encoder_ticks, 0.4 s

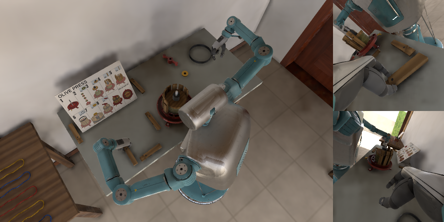R joints 70 120 -62 87 148 -96 -72, 262 -541 946, -26 22 -94, 64 77 1, 19, tips 15 23 125, 15 71 126, 6 43 74. L joints 84 49 -72 88 112 -84 -83, 506 219 764, 0 0 -100, 47 88 0, 13, tips 15 -27 124, 15 -66 125, 7 -44 70. Torso joints 147. Base. Camera 114 457 2107, 20 -39 -90, -88 -48 1
2843,3417,1348,3040,3737,952,1232,19,15,23,125,15,71,126,6,43,74,3008,2605,1223,3049,3327,1089,1102,13,15,-27,124,15,-66,125,7,-44,70,147,0,0,2048

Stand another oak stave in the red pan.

2843,3417,1346,3040,3737,953,1232,20,15,23,125,15,71,126,6,43,74,3052,2656,1240,3120,3366,1056,1153,0,15,-33,123,16,-60,124,7,-44,66,147,0,0,2048
